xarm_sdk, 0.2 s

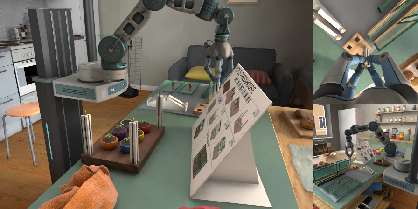R 641 114 962, 0 0 -100, 100 7 0, 12, tips 0 -15 156, 15 0 157, 0 15 157, -15 0 157. Base. Camera 795 -989 1234, -35 87 -35, 93 38 1
arm.set_servo_cartesian([641.3, 113.8, 961.9, 179.8, -0.2, 94.2])
arm.set_gripper_position(62)
arm.move_thumb(0.0, -15.3, 156.2)
arm.move_index(15.4, 0.0, 156.6)
arm.move_middle(0.0, 15.3, 156.7)
arm.move_ring(-15.2, 0.0, 157.2)
base.move(0.0, 0.0, 0.0)

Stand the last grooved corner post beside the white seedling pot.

arm.set_servo_cartesian([638.9, 112.0, 984.7, 179.9, -0.2, 94.3])
arm.set_gripper_position(0)
arm.move_thumb(0.0, 3.7, 145.2)
arm.move_index(-13.3, 0.0, 136.8)
arm.move_middle(0.0, -14.9, 136.1)
arm.move_ring(16.0, 0.0, 135.7)
base.move(0.1, 0.0, 0.0)
